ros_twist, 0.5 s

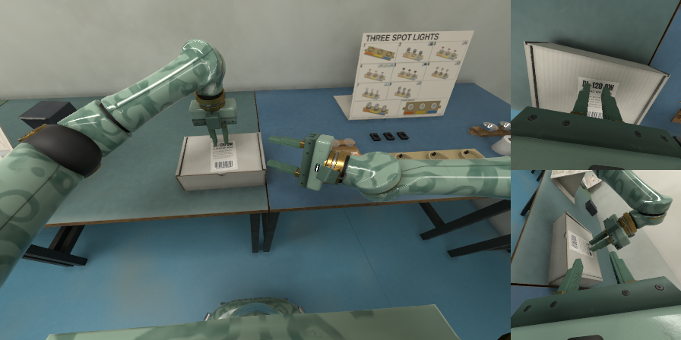R 462 -65 165, 52 84 -18, 41 -6 91, 50. L 578 76 104, 1 -1 -100, 1 -100 1, 22. Base. Camera 183 -5 468, 60 -4 -80, -6 -100 0

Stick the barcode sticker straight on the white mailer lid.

right_twist: {linear: {x: 0.002, y: -0.025, z: 0.020}, angular: {x: 0.00, y: 0.00, z: 0.00}}
right_gripper: {position: 0.050}
left_twist: {linear: {x: -0.044, y: -0.001, z: -0.028}, angular: {x: 0.00, y: 0.00, z: 0.00}}
left_gripper: {position: 0.022}
cmd_vel: {linear: {x: 0.000, y: 0.000}, angular: {z: 0.000}}
